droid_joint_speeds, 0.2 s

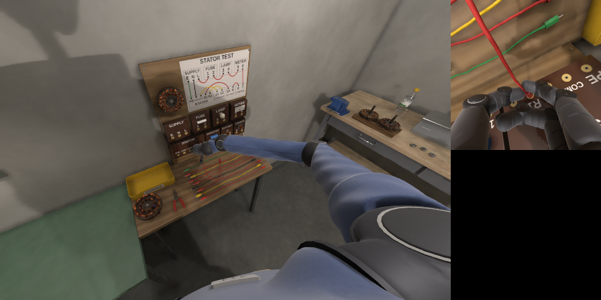R joints 51 37 -74 93 -25 -48 32, 937 -119 120, 70 13 -70, 20 91 37, 0, tips 0 -13 166, 15 1 170, -15 -25 119. Torso joints 933. Base. Head -20 45. Camera 135 -34 930, 66 -23 -72, -34 -94 0

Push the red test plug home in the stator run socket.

[0.00, 0.00, 0.00, 0.00, 0.00, 0.00, 0.00, 1.00, 0.000, 0.012, -0.007, 0.000, 0.000, 0.000, 0.000, 0.000, 0.000, 0.000, 0.000, 0.000, 0.00, 0.00, 0.00]
